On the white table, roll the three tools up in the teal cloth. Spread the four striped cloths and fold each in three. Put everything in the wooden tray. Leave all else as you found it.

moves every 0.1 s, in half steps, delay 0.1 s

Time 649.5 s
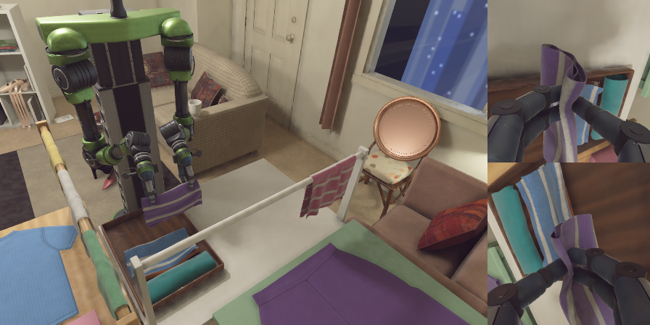C536 R423706459519589459464546581000t500491643i512507645m488508645e344711537 L454706484521589460553455428000t500510644i512492645m488492645e431710592

R455508436498504507500 L456508435499504506500
R456508438496504508500 L457508440498506507500
R458510444496504508500 L459510445
R463512450496504508500 L463512450498504507500
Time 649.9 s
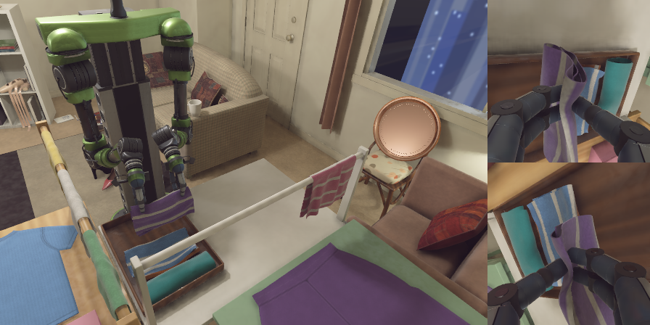C536 R416707449515589458464545582000t500491643i512507645m488508645e345711535 L448708473517590459552456427000t500510644i512492645m488492645e430709583

R466516458 L465514456
R470520462498502504500 L470520462
R472528468 L475528469498502501500
R476534473 L477534475
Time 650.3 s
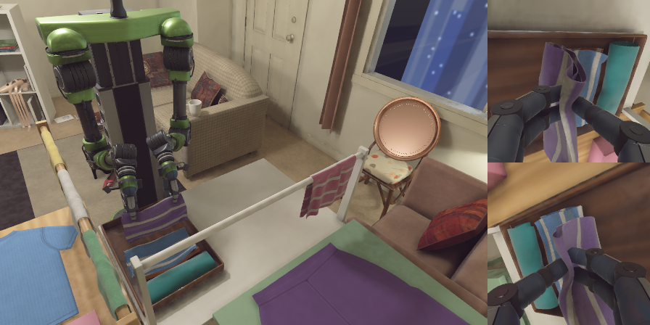C536 R411710441512589457464545582000t500491643i512507645m488508645e345711535 L442710466515590458553457426000t500510644i512492645m488492645e429708579

R482540481 L482538481
R488540489 L487540487
R493540495 L493540495501500502500
R496538501501500502500 L496540501
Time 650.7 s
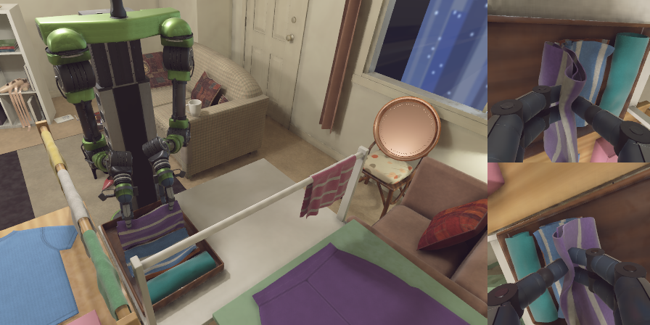C536 R408716438511589456464545582000t500491643i512507645m488508645e344711537 L439716462514590458552457426000t500510644i512492645m488492645e429707578

R497538505 L497536505502500503500
R496536508502500503500 L496536508
R494534512 L493534511
R491532515503500500500 L490534516503500500500
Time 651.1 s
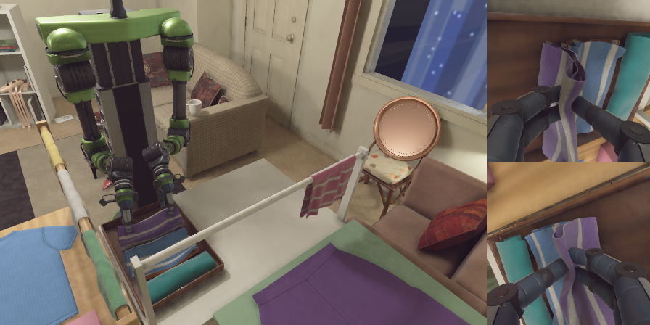C536 R407722438510590457463543582000t500491643i512507645m488508645e342711538 L439722462513590459553459426000t500510644i512492645m488492645e429708580

R486532521503500500500 L486534521
R483532524 L483532524503500500500
R480532526503500500500 L481530528
R480530529503498500500 L480530529503500500500
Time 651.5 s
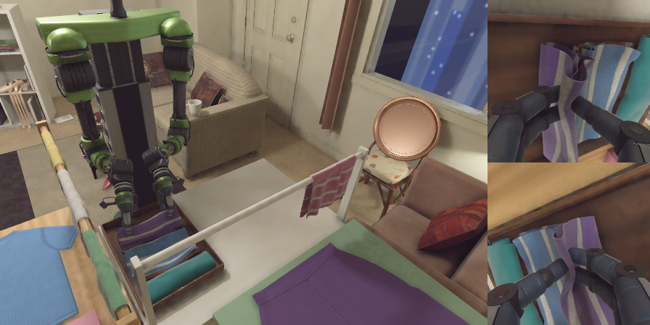C536 R405726441510590458463542583000t500491643i512507645m488508645e340711541 L437726465513591460553460425000t500510644i512492645m488492645e429709583

R478530530 L478530530
R478528530503500500500 L478530530504500502500
R480528529504500502500 L480528529
R481528528 L481528528504500502500
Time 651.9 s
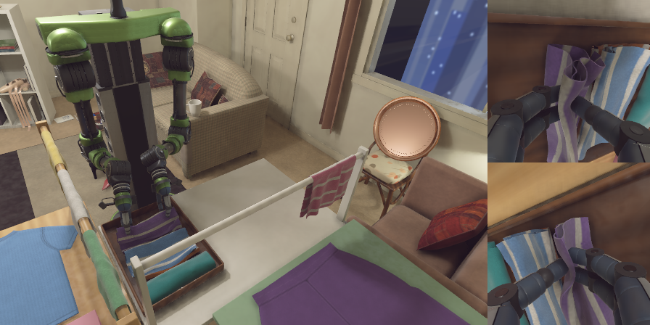C536 R402731446510591460462541583000t500491643i512507645m488508645e335710547 L433731470513592462553461424000t500510644i512492645m488492645e428710588

R483528526504500502500 L481526525504500502500
R481528525504500502500 L483528526504500502500
R481526525506500501500 L481526525504498502500
R481524525 L483526524504498502500
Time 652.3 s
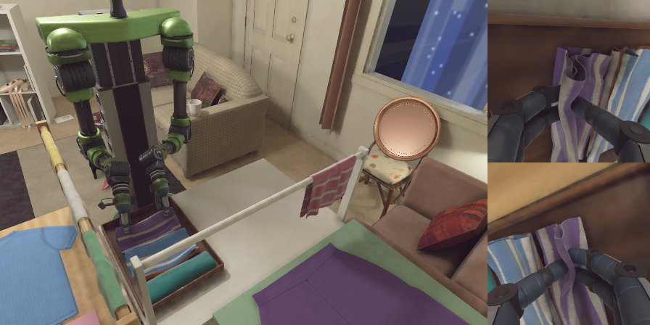C536 R399736450509592462462538584000t500491643i512507645m488508645e332709551 L430736474512593464553463424000t500510644i512492645m488492645e429710591

R483524524504498502500 L483524524504498502500
R485522522504498502500 L483524524505500503500
R485520522505500503500 L485520522505500503500
R485518522507500502500 L486518521505500503500
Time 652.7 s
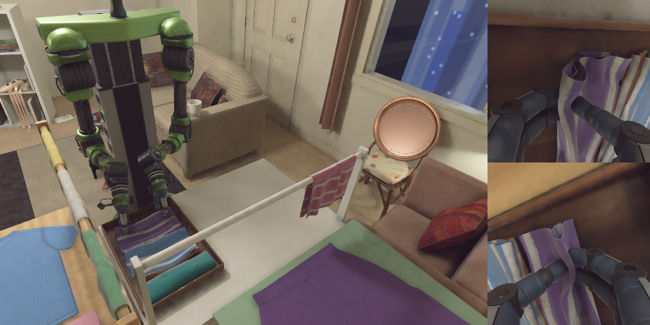C536 R396739453509593465461536585000t500491643i512507645m488508645e329709554 L427739477511594466554466423000t500510644i512492645m488492645e429710593

R485516520 L486516518506500501500
R488514517506498501500 L488514517506500501500
R490512516506498501500 L488512514506500501500
R492508512 L492508512
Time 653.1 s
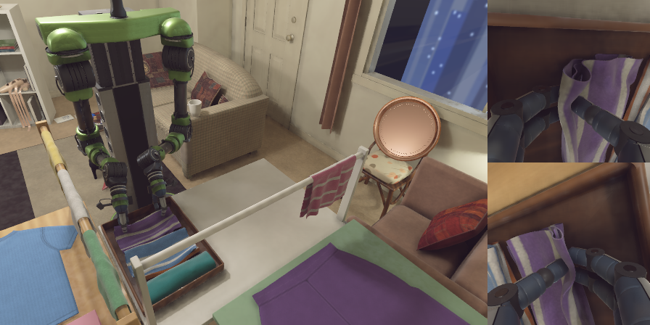C536 R394742456508594468460533586000t500491643i512507645m488508645e328708556 L425742480510595469555469422000t500510644i512492645m488492645e429711594

R496506508503500500500 L495506509
R498504504
hold
hold
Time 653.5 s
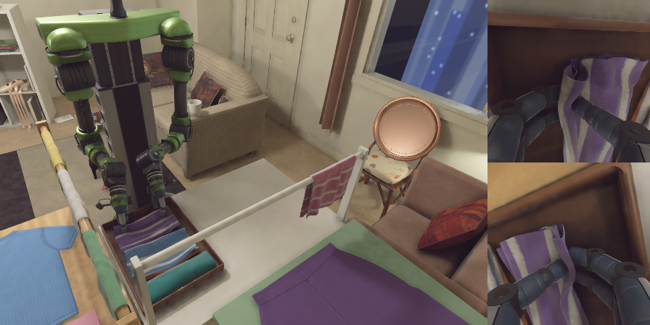C536 R393742457508595469460531586000t500491643i512507645m488508645e328708556 L424742481510595470555470422000t500510644i512492645m488492645e429711595

hold
hold
hold
R500500503
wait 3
L500500503501500502500
R500500503501500502500t500515493i500489495m500488494
Rt500511496i500493497m500491497 Lt500488495i500509496m500509496
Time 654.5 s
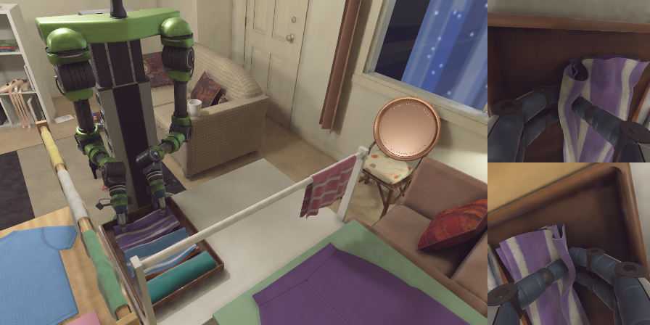C536 R393742457508595469460531586000t500491643i512507645m488508645e328708556 L424742482510595471555471422000t500510644i512492645m488492645e429711595

R501500502502500503500t500501500i500501500m500500499 L501500502504500502500t500498499i500500499m500500499
R501500502502500503500t500494502i500507502m500505501 L500498500t500505502i500494501m500494501
R500498500504500502500t500491502i500509501m500508501 L500498500504500502500t500507502i500492501m500492501
R498496501504500502500t500490502i500509501m500508501 L498496501502500503500t500509502i500491501m500491501
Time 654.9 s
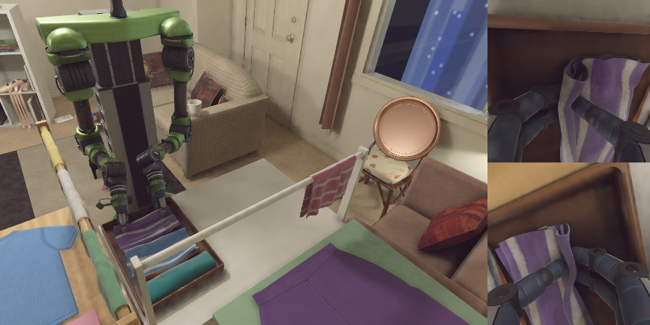C536 R393742457507595471460529587009t500487644i512512646m488512646e328708555 L425742482509596473555473421009t500514645i512488646m488488646e428710594

R498496501504500502500t500494501 L500496503502500503500t500506501i500494501m500494501
R500496503505500503500t500496500i500504500m500504500 L500494503504500505500t500504500i500496500m500496500
R500494503505500503500t500497500i500503500m500503500 L500494503505500503500i500497500m500497500
R498490504507500505500 L497490502507500505500i500498500
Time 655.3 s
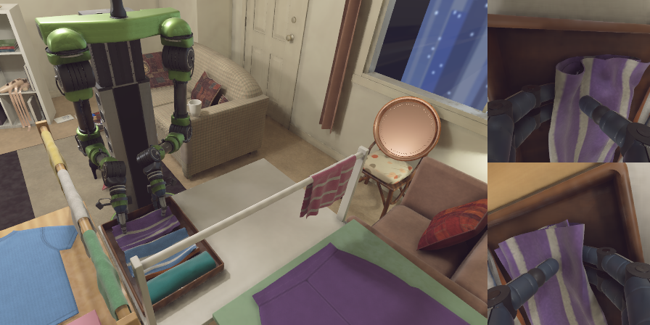C536 R393741458505596474459526588022t500480645i512519646m488518646e330709554 L424741482507597475556476421022t500520646i512481647m488481646e428710593

R497486505508500507500t500498500i500502500m500502500 L497486505507500505500t500502500i500498500m500498500
R496480508508500507500 L495482507508500507500
R495478509508500507500 L495480509508500507500m500499500
R493476513507500505500m500501500 L493476511507500505500
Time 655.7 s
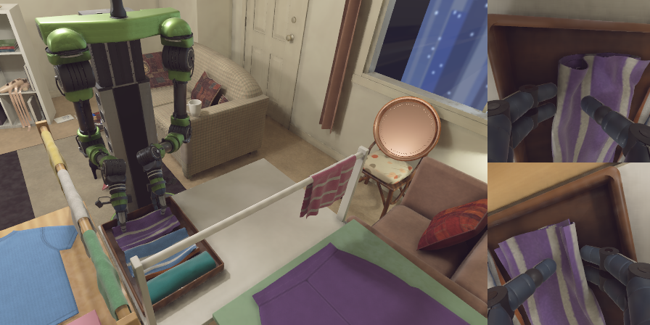C536 R392738458502597478458521588025t500478645i512520646m488520646e331709552 L424738483503598479557481420025t500522646i512479647m488480646e428710591

R491474515t500499500i500501500m500501500 L491474515505500503500t500501500i500499500m500499500
R491470515m500501500 L491470515
R493466513t500498500i500502500m500502500 L493468513t500502500i500498500m500498500
R499462511497500500500 L499462511497500500500
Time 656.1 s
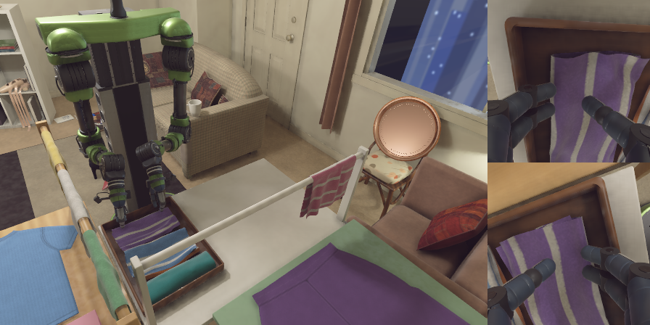C536 R391734460501598479458519589028t500477645i512522646m488521647e331709552 L422734484502598481557483419027t500523646i512478647m488478646e428710590

R507458509493500498500t500498500i500502500m500502500 L506458511495500497500t500502500i500498500m500498500
R516452510490500497500 L516452510491500495500
R523450510489500496500 L522450511491500495500
R525452509i500501500m500501500 L525452509491500495500i500499500m500499500
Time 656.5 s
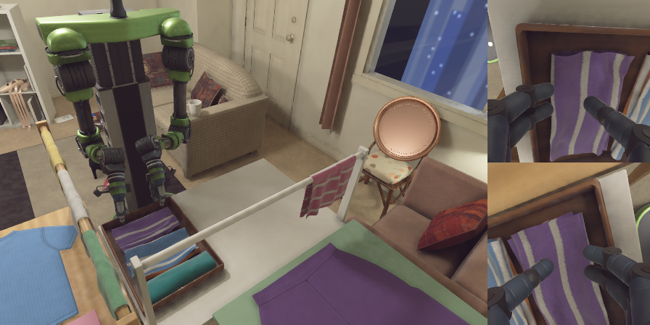C536 R393726462502597475458523588031t500475645i512523646m488523647e331709551 L424726486504597477556479420031t500525646i512477647m488477647e428710591

R523462507493502495500 L523460507
R514476504 L515476503496500498500
hold
R501496502 L501496502
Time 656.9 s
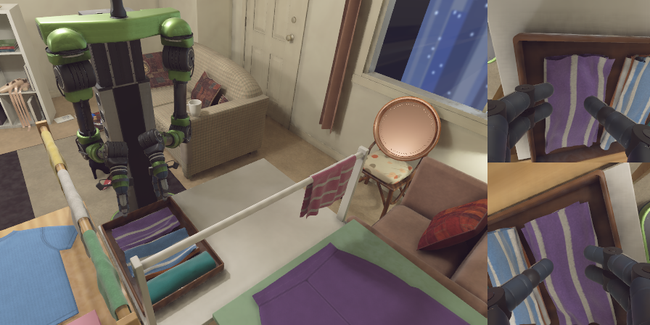C536 R395721462504596473460526588032t500475645i512524646m488524647e332710549 L427721486505597474556476421032t500525646i512476647m488476647e428710591

hold
hold
hold
R511496504497498500500 L511498504498500497500
R525490506495498497500t500499500i500501500m500501500 L522492505493498495500t500501500m500499500
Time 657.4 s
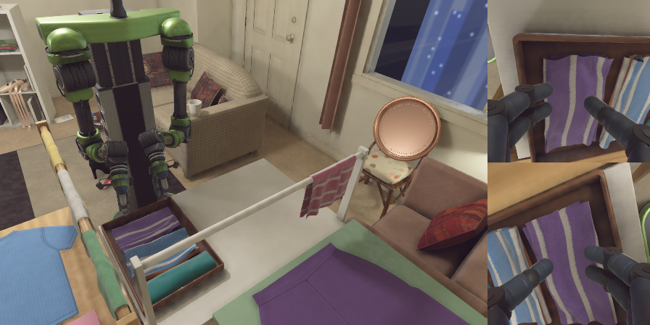C536 R396721462504596473460527588032t500475645i512524646m488524647e332710549 L427721486505596474556476421032t500525646i512476647m488476647e428710591

R542482508491496492500 L542482508491498492500
R557474508488496489500t500499500 L556474509488498489500t500501500i500499500
R565468507487494487500 L567468508487498487500
R571466505487494487500t500499500i500501500m500501500 L571466505486498486500t500501500i500499500m500499500
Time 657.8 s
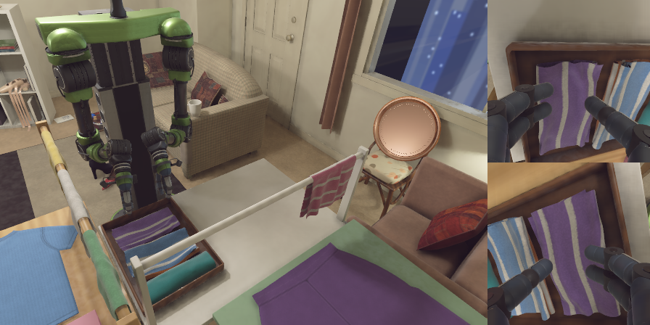C536 R402718463508594468459532585034t500474645i512525647m488525647e333710546 L434718487510595470555470422033t500526646i512476647m488475647e430711594

R571466502487494487500 L571466502486498486500i500499500
R571464500487496487500t500499500 L570464501486496486500t500501500
R569464497486496486500 L569462497486496486500
R567462495486494486500 L569462494486496486500
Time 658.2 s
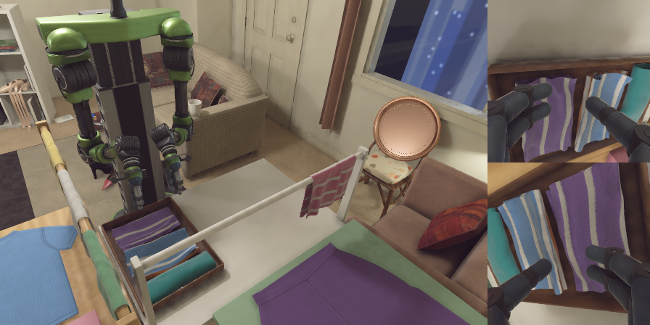C536 R414712463515591462459541582035t500473645i512526647m488526647e337711542 L445712487517591463554460426035t500527646i512475647m488474647e431711597

R568462492483494485500 L568462492483498485500
R568460489479492483500i500501500m500501500 L568460489481498482500i500499500m500499500
R568460487476492483500 L567460488477496480500
R567458485475492481500 L567458485475496479500
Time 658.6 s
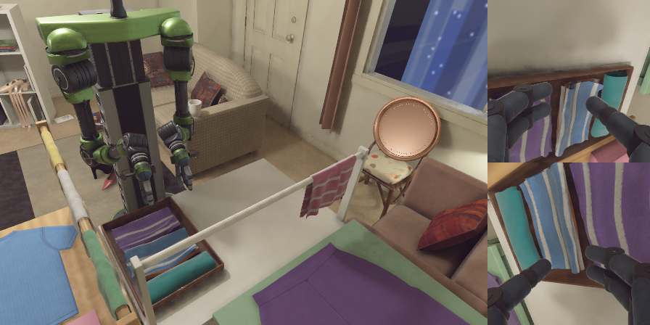C536 R425705461524586454460552576036t500473645i512526647m488526647e341711538 L457705485525586455551449431036t500527646i512474647m488474647e431711597

R568458482475492481500 L568458482475496479500
R568456479474492480500 L569458478475496479500
R570456475474492480500 L570456475475496479500
R570456472474492480500t500499500 L570456472475496479500t500501500
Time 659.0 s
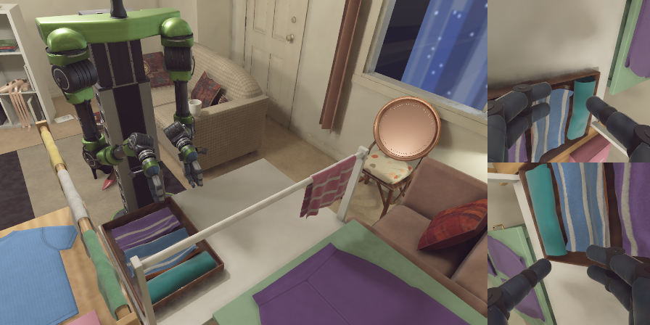C536 R436698458535576445463565566037t500473645i512526647m488526647e345711536 L468698482536576445546435439036t500527646i512474647m488474647e432711598

R570454470475492481500 L569454471475496479500
R570454470475492481500 L569454468475496479500
R569452465475492481500 L569452465475496479500
R568452464475492481500 L568452464475498479500
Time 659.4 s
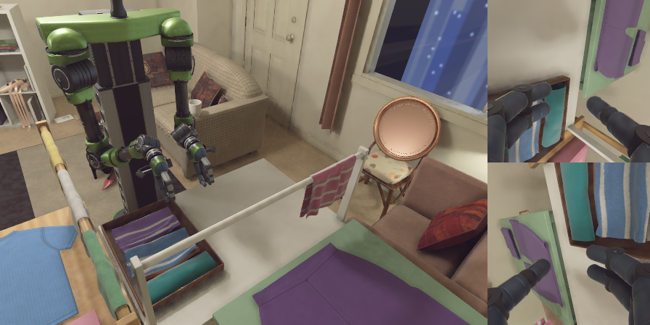C536 R448690453544564437468577555037t500472645i512526647m488526647e352711533 L480690477545563437539423450037t500528646i512474647m488474647e433711595

R558458467478492485500 L559458468479498481500
R547466473482494486500 L546468474483498485500
R528480483 L528480483
L514490492
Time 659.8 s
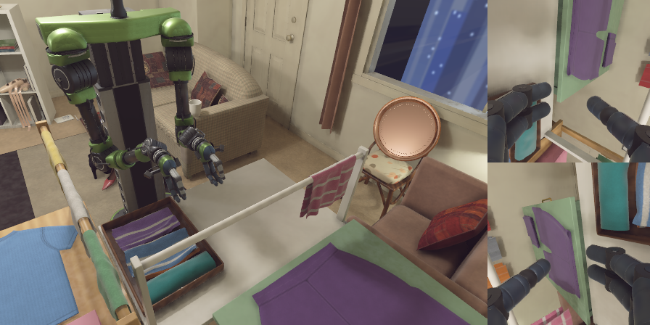C536 R458683447552552432473585545038t500472645i512526647m488526647e357710530 L489684471551552431531414459037t500528646i512474647m488474647e435710591

hold
L498500501499500498500
hold
L498502501
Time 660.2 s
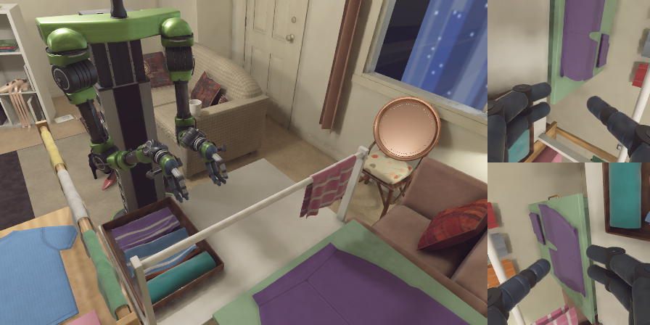C536 R459682446552550431474586543038t500472645i512526647m488526647e357710530 L491682471552550431530413460037t500528646i512474647m488474647e435710591

R500502503
B500502500
B502509500
B505520500
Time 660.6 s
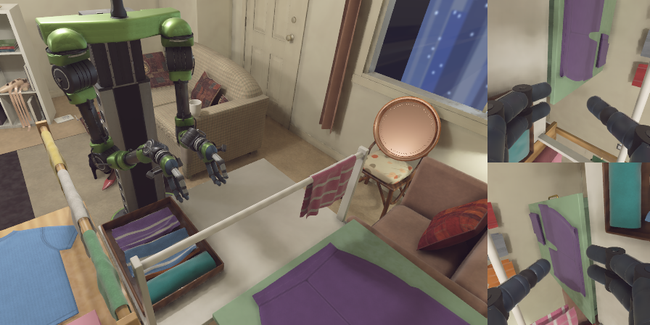C536 R459682447553550431474586543038t500472645i512526647m488526647e358710530 L491682471552550431530413460037t500528646i512474647m488474647e436710591

B507531500
R509502505498500501500 B509541500
B511550500
B513557500
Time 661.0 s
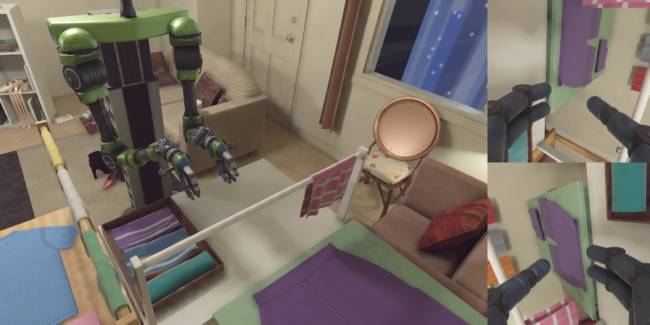C536 R474682453553550431474586543038t500472645i512526647m488526647e373710537 L506683478552550431530413460037t500528646i512474647m488474647e450710598

B514563500
B515566500
B515568500
B515569501
